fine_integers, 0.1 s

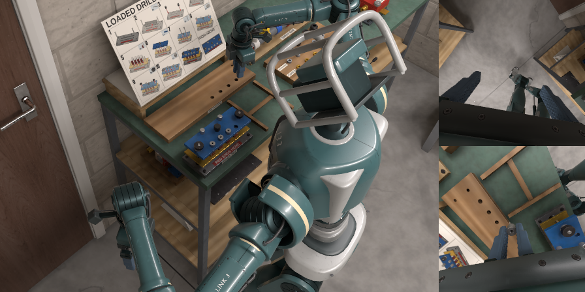R 442 -294 158, 0 0 -100, -87 49 0, 17. L 303 382 186, 0 0 -100, 39 -92 0, 110. Base. Camera -129 747 1286, 31 -52 -79, -83 -56 4
44180,-29390,15829,15818,-27112,46,1654,30255,38239,18583,-30766,-6286,-28,11000,0,0,0

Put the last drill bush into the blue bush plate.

42522,-26476,16026,15818,-27111,2,900,30259,38268,18565,-30768,-6285,-29,11000,-8,-13,-4
